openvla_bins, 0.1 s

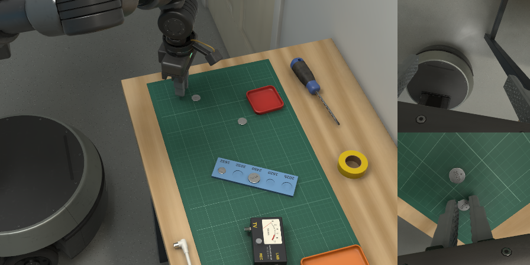R -39 -102 1410, 1 63 77, -30 74 -60, 15. L -81 -331 1550, 1 63 77, 26 74 -61, 110. Camera 1054, -1 -63 -77

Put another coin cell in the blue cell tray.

138 138 118 128 128 128 29 128 128 128 128 128 128 255
